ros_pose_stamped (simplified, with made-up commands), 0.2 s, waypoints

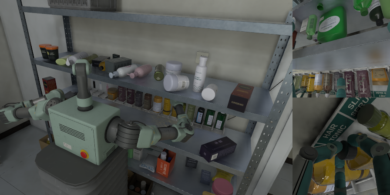R 794 -221 1118, 88 20 -44, -42 -12 -90, 19, tips 0 -6 146, 20 8 149, -22 9 150. L 326 395 1026, 46 -25 -85, 2 96 -27, 142, tips 0 82 147, 71 -41 147, -71 -41 147. Base. Camera -489 -539 1766, 81 38 -44, 45 -89 5
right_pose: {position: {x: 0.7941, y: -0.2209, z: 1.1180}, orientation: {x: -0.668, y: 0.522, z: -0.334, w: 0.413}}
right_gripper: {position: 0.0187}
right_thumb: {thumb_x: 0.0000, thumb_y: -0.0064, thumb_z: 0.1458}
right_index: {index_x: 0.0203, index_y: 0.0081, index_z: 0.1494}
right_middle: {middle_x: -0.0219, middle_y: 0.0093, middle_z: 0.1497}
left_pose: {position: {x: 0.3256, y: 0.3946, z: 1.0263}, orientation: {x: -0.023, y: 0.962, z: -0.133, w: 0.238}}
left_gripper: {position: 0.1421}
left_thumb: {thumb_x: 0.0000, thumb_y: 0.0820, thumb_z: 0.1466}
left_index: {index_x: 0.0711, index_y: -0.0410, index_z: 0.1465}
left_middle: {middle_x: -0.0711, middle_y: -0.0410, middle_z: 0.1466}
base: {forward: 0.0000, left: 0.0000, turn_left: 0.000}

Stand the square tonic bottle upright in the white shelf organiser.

right_pose: {position: {x: 0.7941, y: -0.2209, z: 1.1200}, orientation: {x: -0.668, y: 0.522, z: -0.333, w: 0.412}}
right_gripper: {position: 0.0046}
right_thumb: {thumb_x: 0.0000, thumb_y: -0.0060, thumb_z: 0.1456}
right_index: {index_x: 0.0053, index_y: 0.0052, index_z: 0.1441}
right_middle: {middle_x: -0.0080, middle_y: 0.0062, middle_z: 0.1448}
left_pose: {position: {x: 0.3260, y: 0.3943, z: 1.0263}, orientation: {x: -0.022, y: 0.962, z: -0.130, w: 0.238}}
base: {forward: -0.0001, left: -0.0003, turn_left: 0.000}
